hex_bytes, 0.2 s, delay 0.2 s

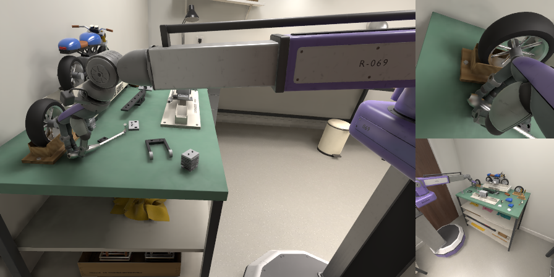R -294 319 455, 5 98 -18, -91 12 40, 13, tips 15 32 122, 24 60 122, 6 61 123, -8 29 72, -17 30 63. Base. Camera 1201, 5 48 88, 99 -11 0

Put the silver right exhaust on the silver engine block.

7F27B57198077FA7E4FFF8008008008008008008008008008017F97E57F780C7EF800800800
